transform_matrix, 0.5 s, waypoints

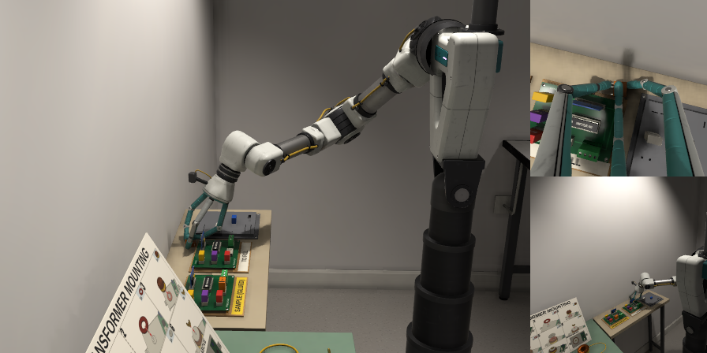R 645 -141 807, 46 12 -88, -21 -95 -24, 29, tips 0 -22 199, 19 12 199, 16 -9 181. Base. Camera 401 1415 1537, 3 -94 -33, -100 -3 0
matrix: 0.864 -0.214 0.455 0.645 -0.298 -0.947 0.119 -0.141 0.406 -0.238 -0.882 0.807; gripper: 0.029; thumb: 0.000 -0.022 0.199; index: 0.019 0.012 0.199; middle: 0.016 -0.009 0.181
base: 0.000 0.000 0.000

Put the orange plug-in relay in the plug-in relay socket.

matrix: 0.864 -0.214 0.456 0.639 -0.298 -0.947 0.119 -0.139 0.406 -0.239 -0.882 0.833; gripper: 0.014; thumb: 0.000 -0.018 0.198; index: 0.014 0.005 0.197
